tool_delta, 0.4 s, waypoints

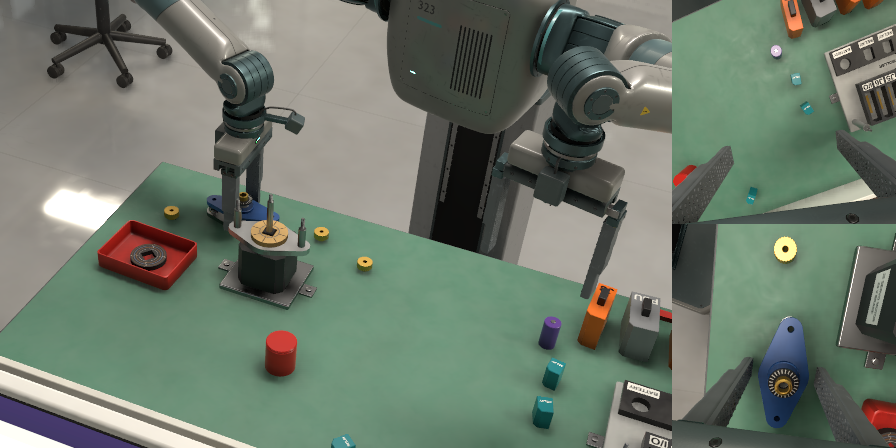R -81 1024 1327, 0 100 0, -35 0 -94, 77. L 319 786 946, 0 100 0, 83 0 -56, 128. Camera 1051, 5 62 79, 100 -8 0

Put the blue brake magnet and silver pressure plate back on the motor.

R500499514500500500500 L500500500500500500500
